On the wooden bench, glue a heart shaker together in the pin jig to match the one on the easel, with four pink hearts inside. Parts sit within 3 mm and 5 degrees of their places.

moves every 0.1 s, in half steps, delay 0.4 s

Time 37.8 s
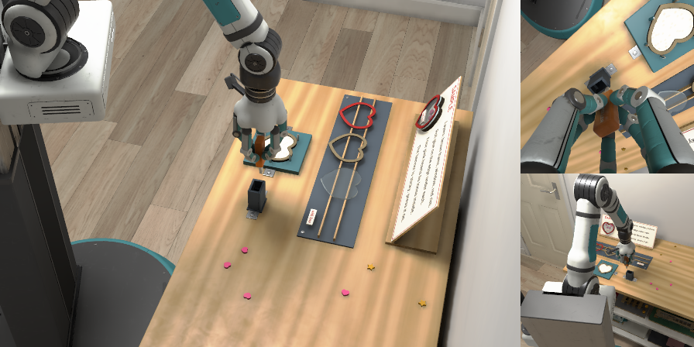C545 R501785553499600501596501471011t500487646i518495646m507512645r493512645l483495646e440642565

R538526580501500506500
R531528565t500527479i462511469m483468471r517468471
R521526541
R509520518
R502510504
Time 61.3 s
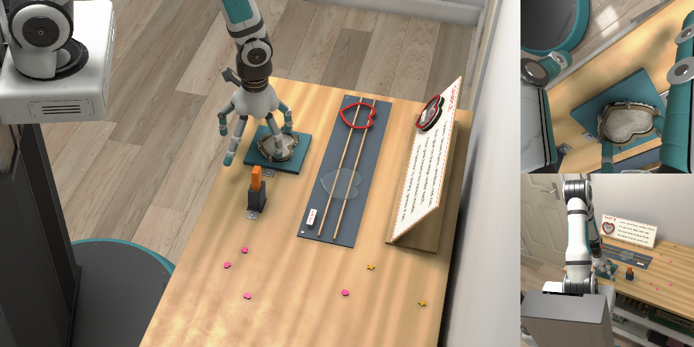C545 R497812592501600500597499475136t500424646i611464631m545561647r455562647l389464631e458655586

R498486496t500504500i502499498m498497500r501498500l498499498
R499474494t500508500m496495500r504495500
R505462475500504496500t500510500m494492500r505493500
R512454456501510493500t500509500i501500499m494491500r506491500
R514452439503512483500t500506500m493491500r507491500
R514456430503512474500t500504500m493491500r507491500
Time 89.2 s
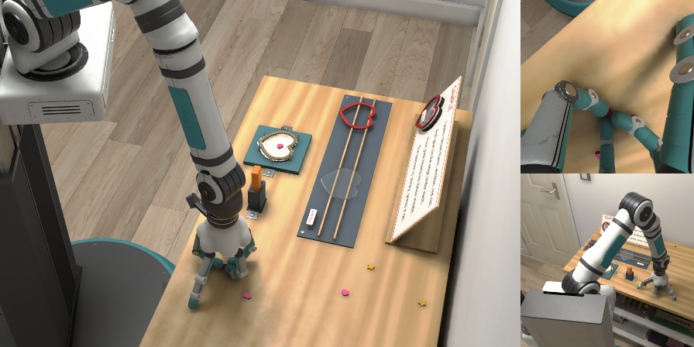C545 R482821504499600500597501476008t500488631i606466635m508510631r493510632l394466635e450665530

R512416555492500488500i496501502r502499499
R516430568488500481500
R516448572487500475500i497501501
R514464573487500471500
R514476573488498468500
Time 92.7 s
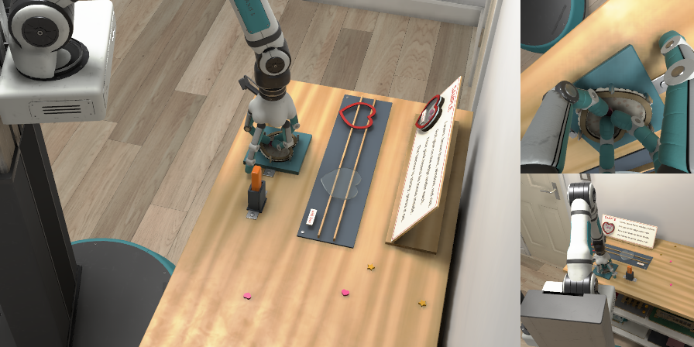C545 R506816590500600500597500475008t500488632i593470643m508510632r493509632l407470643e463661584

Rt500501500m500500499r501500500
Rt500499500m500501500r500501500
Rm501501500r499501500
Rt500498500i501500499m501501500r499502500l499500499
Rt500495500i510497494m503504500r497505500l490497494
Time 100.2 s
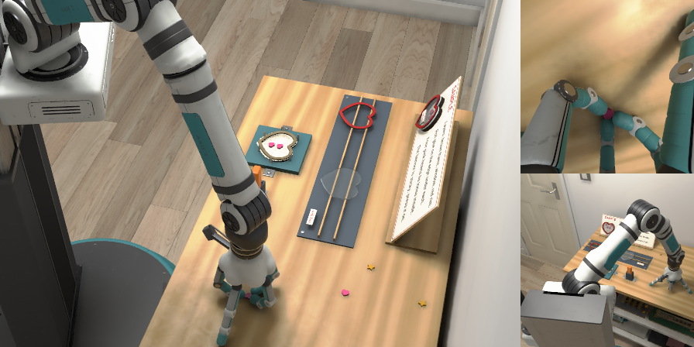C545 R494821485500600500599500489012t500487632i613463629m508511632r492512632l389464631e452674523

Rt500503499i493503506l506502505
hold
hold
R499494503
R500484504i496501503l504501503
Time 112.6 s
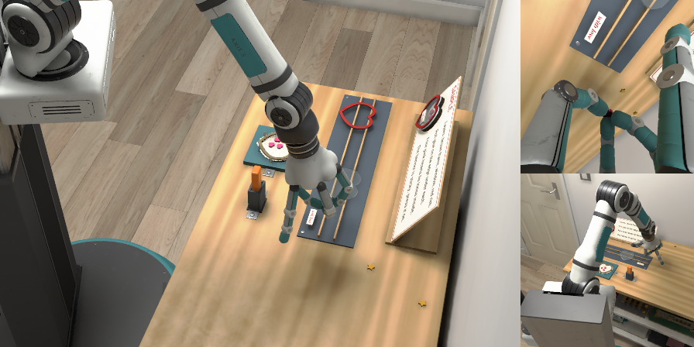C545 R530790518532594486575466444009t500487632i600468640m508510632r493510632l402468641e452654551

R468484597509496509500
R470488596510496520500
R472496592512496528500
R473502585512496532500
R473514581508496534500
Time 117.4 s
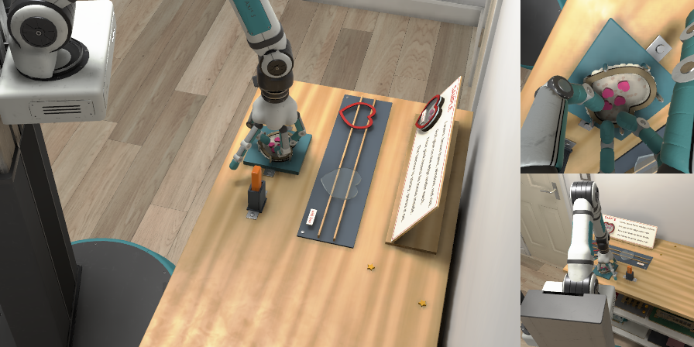C545 R508812585500600500586500448023t500480633i612463630m512516633r488516633l387464629e461659581

R499490498500480500500
R499492498500488500500
hold
hold
hold
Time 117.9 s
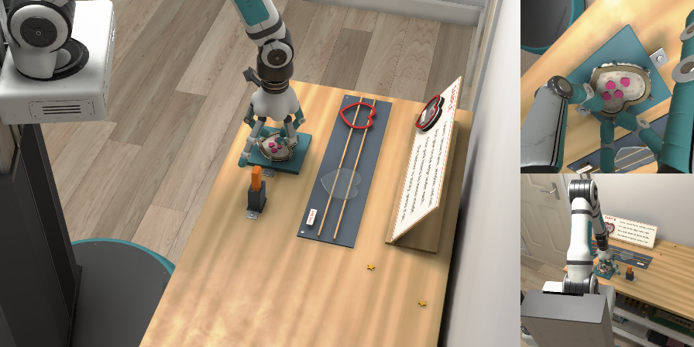C545 R508807585500600500596500470023t500480633i612463630m512516633r488516633l387464629e458655581

Rt500497502i499500500m502503502r498502502l501500501
Rt500482512i493503506m510515512r490514512l508502507
Rt500459517i484506512m525535517r475535517l517505513
Rt500445512i478507515m534546512r466546512l523508515
Rt500452502i480506512m530541502r470542502l520507512
Rt500469496m519526496r481526496
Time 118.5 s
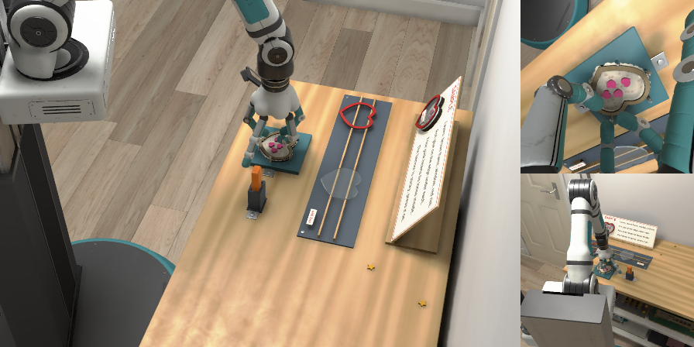C545 R508806585500600500597500476027t500478634i611464630m513517634r487517634l388464629e458655580

hold
hold
Rl501500500
R497492499t500508500i496502500m498497500r502497500l504501500
R496484497t500512500i493503500m496494500r504494500l507502500
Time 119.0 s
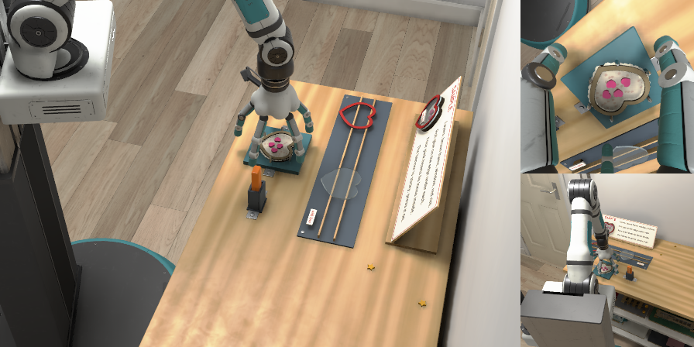C545 R508806585500600500597500475157t500413647i587471646m551570647r449570648l413472646e458655581

R496468493t500512500i491503500m494492500r506492500l509503500
R495448485t500508500i490503500m494492500r506492500l510503500
R491434469t500506500i490503500m494492500r506492500l510503500
R486430449500502500500t500504500i490503500m494491500r506492500l510503500
R480436429t500504500i490503500m493491500r506491500l510503500
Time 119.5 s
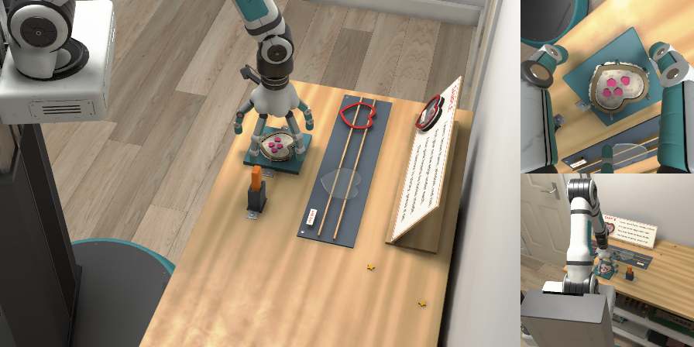C545 R507804585500600500597500475149t500420647i580474647m549568647r451568647l420474647e457654580

R477450418500502500500t500505500i492502500m497496500r502497500l503501500
R475466410t500506500i497501500m497497500r502497500l503501500
R475480405498502501500t500499500m499499500r501499500l501500500
R476492412498504501500t500499500i494502500m495493500r505493500l507503500
R478506426i500500499m500499500r500500499l500500499
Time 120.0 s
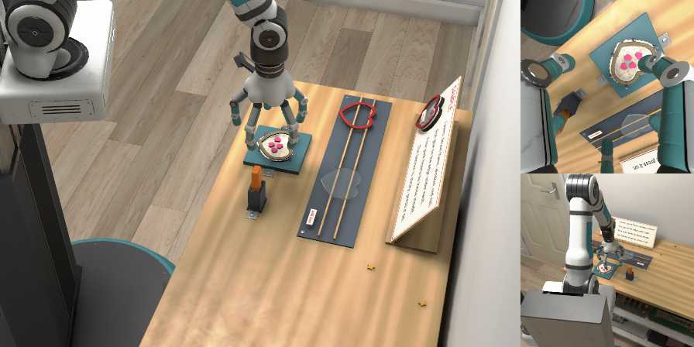C545 R504787572501600500597500474121t500429647i565479647m540554647r460555647l435479647e444644575

R484514445t500504500i499500500r500500499l501501500
R489518470t500504500i498501500m499499500r501498500l502501500
R496512487t500507500i491503500m495494500r506493500l509503500
Rt500501500i500500499m500501500r500500501l500499500
R498500501i503499500m502503500r498503500l498499500
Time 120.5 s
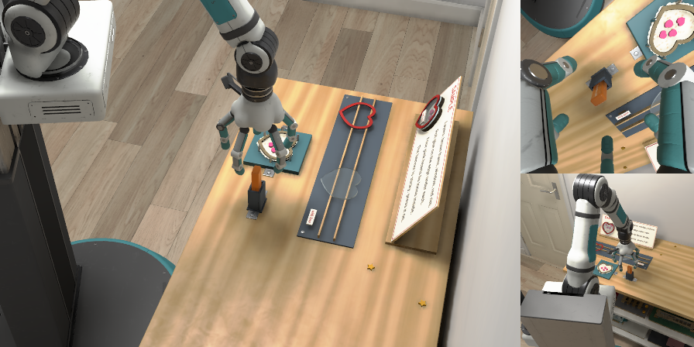C545 R498785549500600500596500472114t500431647i561480647m537551647r462552647l438480647e438641565

hold
Ri503499500
hold
Rt500503500i499500500m499499500r501499500l501500500
R498504496t500506500i496502500m497496500r503496500l504501500
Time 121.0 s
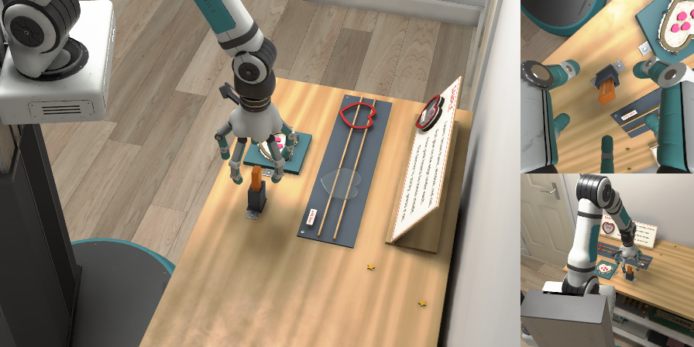C545 R498787547500600500596500472111t500435647i560481647m537551647r463551647l440480647e440642563

R500512496
R500518496i495502500m497496500r503496500l504502500
R499522498t500503500i495501500m497496500r503496500l504502500
R497522499t500504500i495501500m497496500r503496500l504502500
R497522499t500504500i495501500m497496500r503496500l505501500
R497522499t500505500i495502500m497496500r503496500l505501500
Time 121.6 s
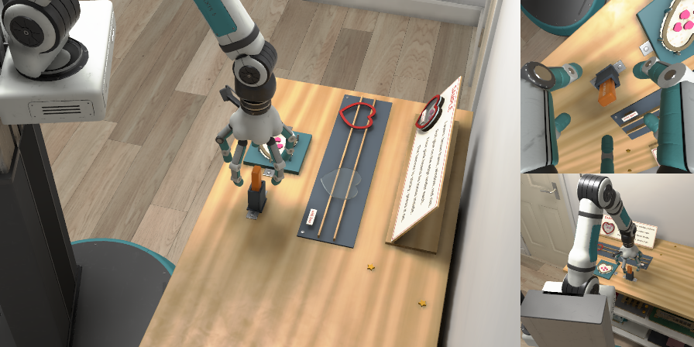C545 R498789546500600500596500472105t500440647i558482647m535549647r464549647l442481647e441643562

R497522499t500505500i495502500m497496500r503496500l505501500
R498518501t500505500i495502500m497496500r503496500l505502500
R500516500t500505500i495501500m497496500r503496500l505502500
R499514498t500505500i495501500m497496500r503496500l505502500
R497514499t500505500i495502500m497496500r503496500l505502500
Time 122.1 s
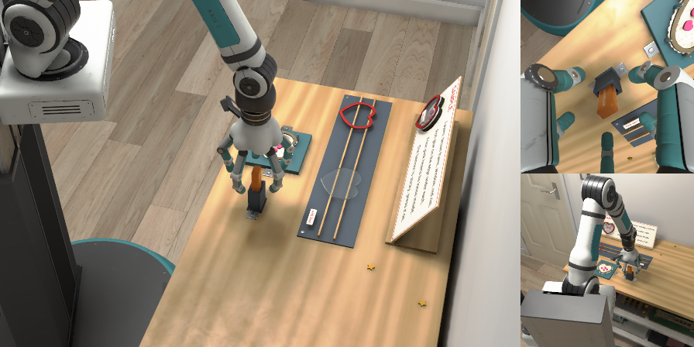C545 R498796546500600500596500472091t500446647i551483647m531543647r468544647l449483647e446646561

R497514499t500505500i495502500m497495500r503496500l505502500
R500512500t500506500i495502500m497495500r503496500l506502500
Rt500506500i495502500m497495500r503496500l506502500
R497500499t500506500i495502500m497496500r503496500l506502500
Rt500506500i495502500m497496500r503496500l506502500
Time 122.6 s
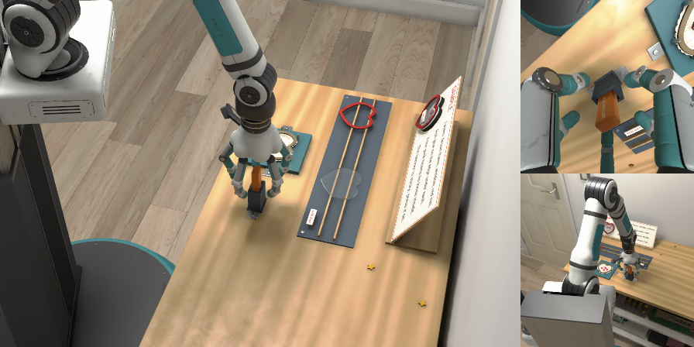C545 R498801546500600500596500472077t500454647i544486647m527538647r473538647l456486647e449649560

Rt500506500i495501500m497496500r503496500l506502500
Rt500506500i495501500m497496500r503496500l506502500
Rt500506500i495501500m497496500r503496500l506502500
Rt500506500i495502500m497496500r503496500l506502500
Rt500506500i495502500m497496500r503496500l506502500
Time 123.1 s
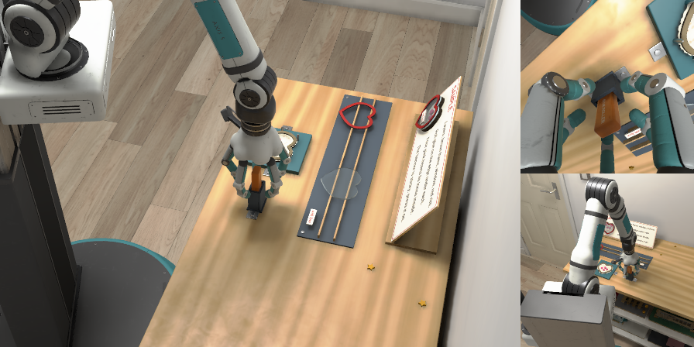C545 R498802546500600500596500472060t500463647i537488647m523531647r477532647l464489647e450650560

Rt500506500i495502500m497495500r503496500l506502500
Rt500506500i495502500m497495500r503496500l506502500
Rt500506500i495502500m496495500r503496500l506502500
Rt500506500i494502500m496495500r503496500l506502500
Rt500506500i494502500m496495500r503496500l506502500
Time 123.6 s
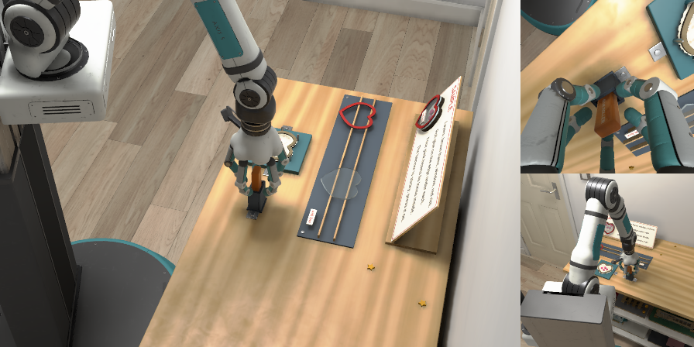C545 R498802546500600500596500472045t500473647i530490647m518525647r481526647l473491647e450650560

Rt500506500i494502500m496495500r503496500l506502500
Rt500506499i494502499m496495499r503495499l507502499
Rt500506500i499500500m496495500r503495500l502500499
Rt500501500i499499499m496495500r503496500
Rm500499499r503496500
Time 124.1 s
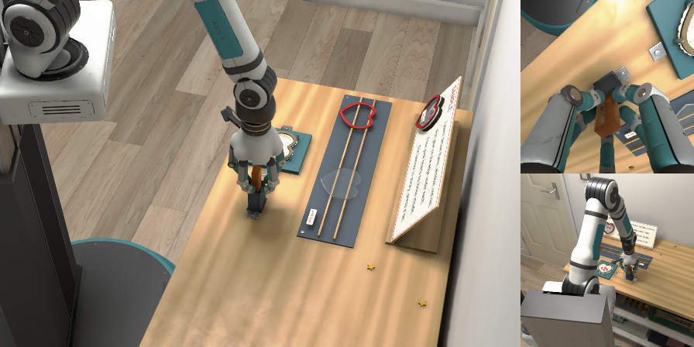C545 R498802546500600500596500472028t500482647i522493647m513518647r485521647l481494648e450650560

Rt500500499r503496500
Ri499500499r503496500
Rt500508496i490503496m494491496r505493496l510503495
Rt500519489i475508485m484479485r513481485l525508484
Rt500528480i463512472m478470472r520471471l536511471
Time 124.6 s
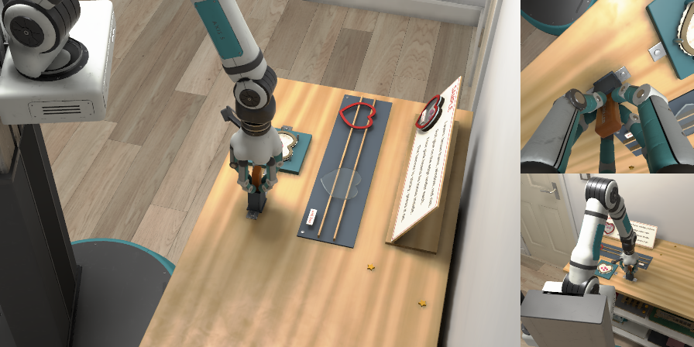C545 R498802546500600500596500472018t500485648i521493647m510514647r489515647l482495648e450650560

Rt500530478i462512468m479468468r521470468l539511467
Ri462511469r519470470
R500486500r518471471
R500474500i462510469m481468469
R497458499m482468469
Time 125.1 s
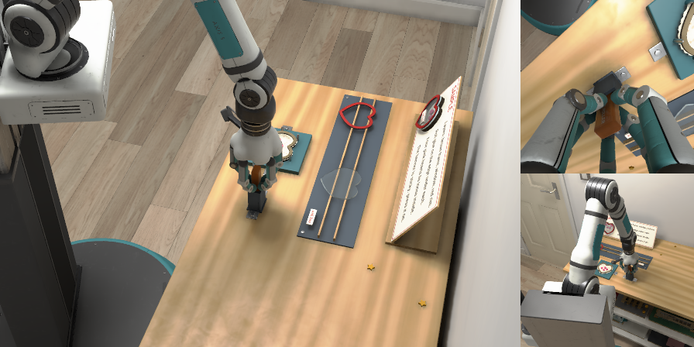C545 R498802546500600500596500472011t500487646i519495646m506512645r493512645l484496646e450650560

R500446500
R502440504
R504444512501500502500
R518460540502500504500i462509469r517470471l538509467
R535478570503500505500
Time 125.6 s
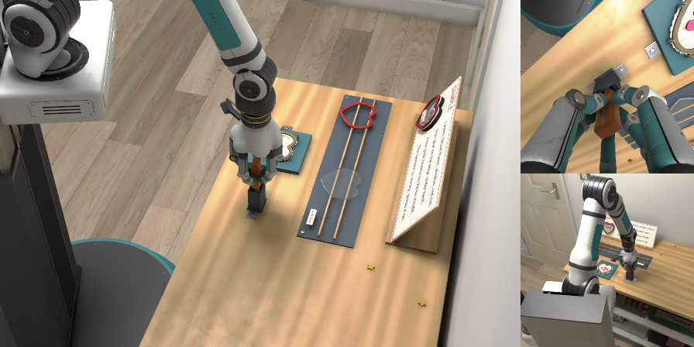C545 R498795546500600500596500472011t500487646i519495646m506512645r493512645l484496646e447647561

R544494588504500509500
R548506595505500511500m483468469r516470472
R548516595505500511500
R546522591504500509500
R540526579503500505500m484467470
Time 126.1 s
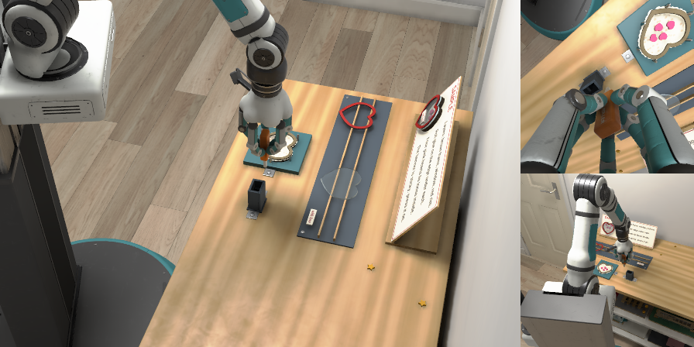C545 R503785557497600501596503472011t500487646i519495646m506512645r493512645l484496646e441643566

R532528564501500502500
R520526539
R507520519500500500500r515470473
R501510506
hold
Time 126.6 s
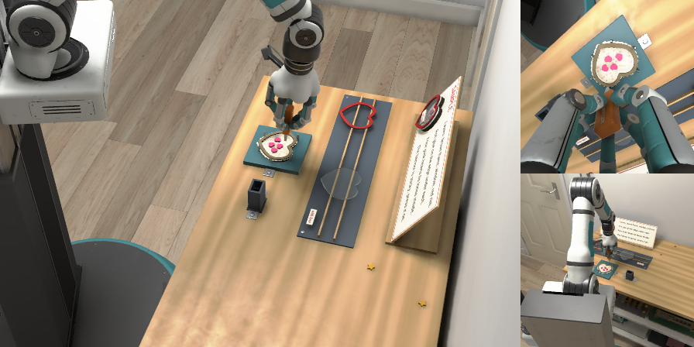C545 R516791582489599503595512473011t500486646i519495646m506511645r493512645l484496646e454651576

hold
R498506496501500502500
R498514496503500505500i461509468m485467470r514470474
R499520498503500505500
R497520499502500504500
R496516497
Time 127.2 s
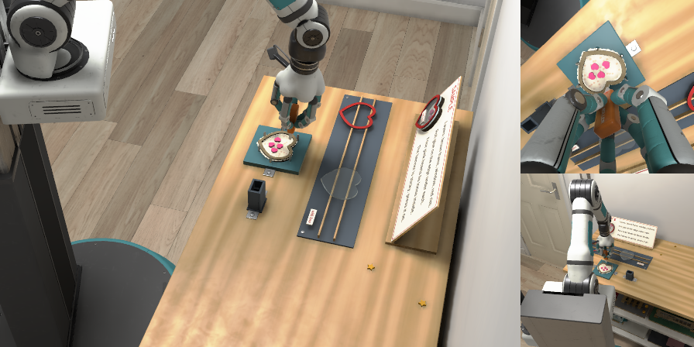C545 R518794586488599503595512473011t500486646i519495646m506511645r493512645l484496646e458655580

R498510496m486467471r513470475
R497504499
hold
hold
R497502499501500502500
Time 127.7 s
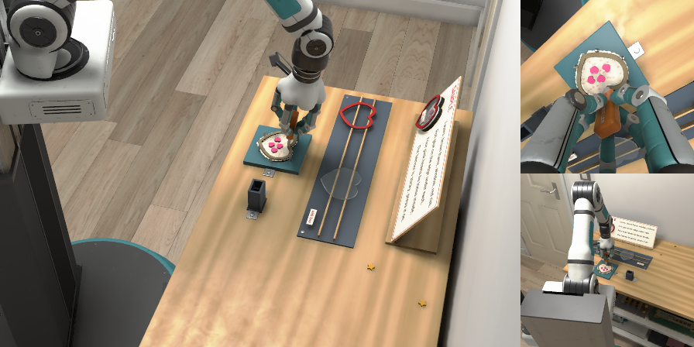C545 R518800586485599504595516473011t500486646i519494646m507511645r493512645l484496646e462659579

hold
Rm487467471r512470475
hold
hold
hold
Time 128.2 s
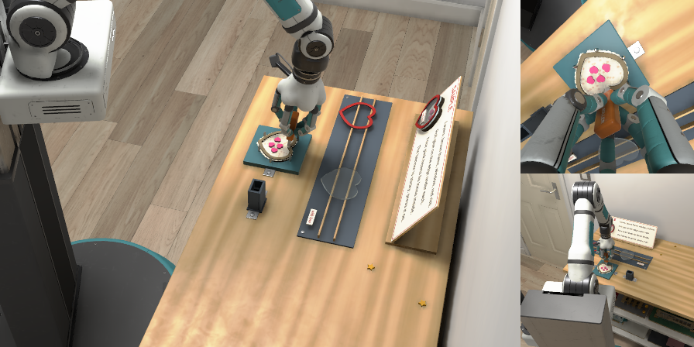C545 R518800586484599505595516473011t500486646i519494646m507511645r493511645l484496646e462660579

Ri461510467m488466471r511470476l539510466
hold
hold
hold
hold
Rt500530478m488466472r510470477
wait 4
Rt500530477m489466472r509470477l539509467
hold
hold
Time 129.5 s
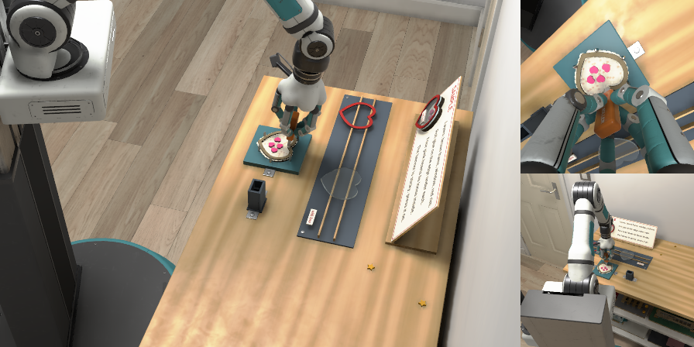C545 R518800586484599505595517473011t500486646i519494646m507511645r493511645l484496646e463660579

hold
Ri460509466m490466472r508471478
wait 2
Ri461509467
hold
R498502501
R508500507m491466473r507471479
R517500516499500498500
R518498522
R512498528
R499500530
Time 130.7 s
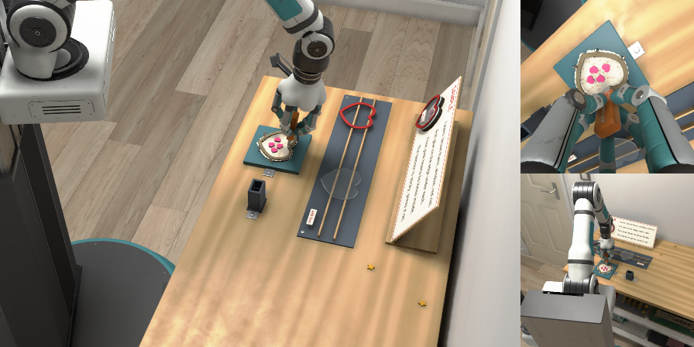C545 R518800586484599505595517473011t500486646i519494646m507511645r492511645l484495646e463660579

R490500530
R481498525
R477500521
R472500516m492466473r506471480
R471500513
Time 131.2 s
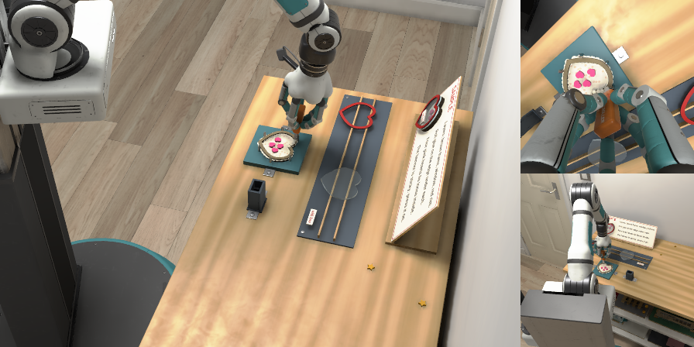C545 R522800593485599504595516473011t500486646i519494646m507511645r492511645l484495646e464662583

R467500505
R468500498
R467500492
R469500487
R470500481
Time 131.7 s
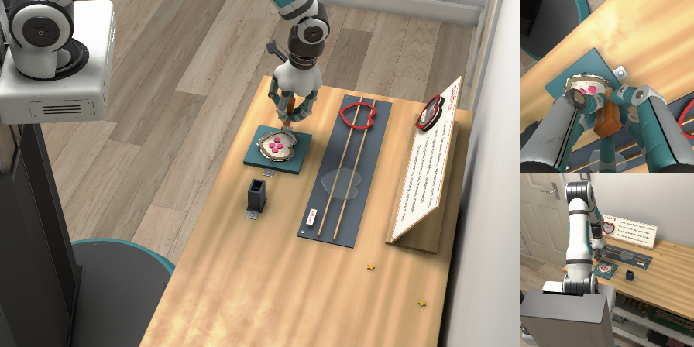C545 R516800598485599504595516473011t500486646i519494646m507511645r492511645l484495646e461659586

R471500479i461509468m493466474r505471481
R473500478
R476500479
R475500477r504471481l540508466
R479498477
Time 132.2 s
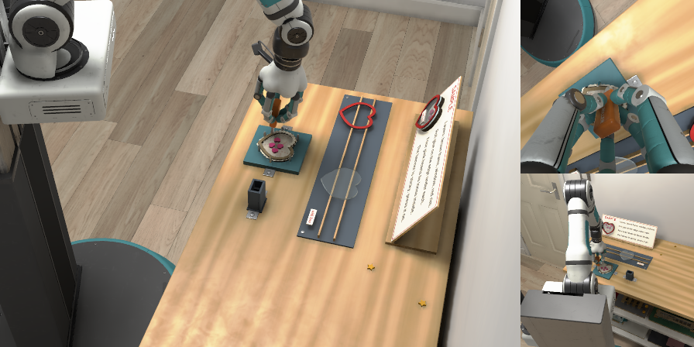C545 R508800597485599504595516473011t500486646i519494646m507511645r492511645l484495646e458655585

R490492485
R506486490l538508468
R534484487
R558490482
R566500480i461509467r503471481l539508466
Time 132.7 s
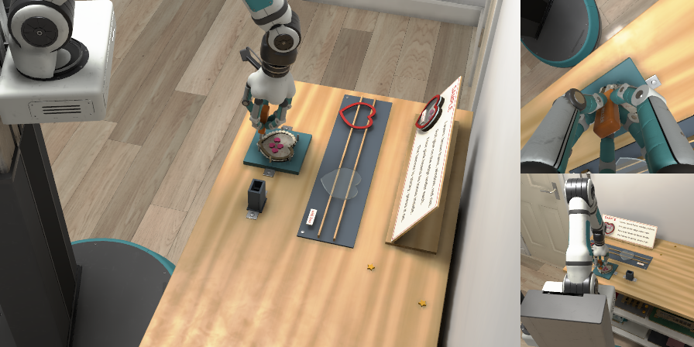C545 R502800591485599504595516473011t500486647i519494646m508511645r492511645l484495646e455653582

R558508482
R537510488t500531476m494466474l539508467
R518508491
R510504484
R507500474
